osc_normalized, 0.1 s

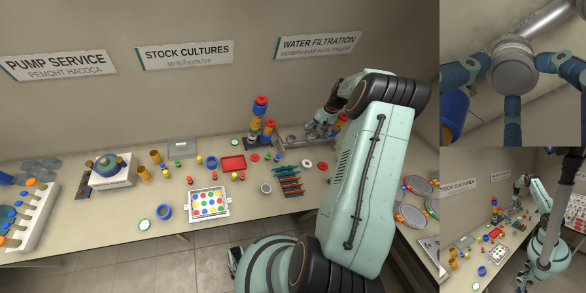R 517 -368 128, 1 0 -100, 90 43 1, 46, tips 0 -31 146, 27 16 147, -26 15 146. Base. Head -9 54. Camera 42 199 770, 58 -9 -81, -15 -99 0

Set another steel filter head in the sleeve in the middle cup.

[0.000, 0.000, -0.009, 0.000, 0.000, 0.000, 0.57, 0.000, 0.000, 0.000, 0.000, 0.000, 0.000, 0.000, 0.000, 0.000, 0.000, 0.000, 0.000, 0.000, 0.000]
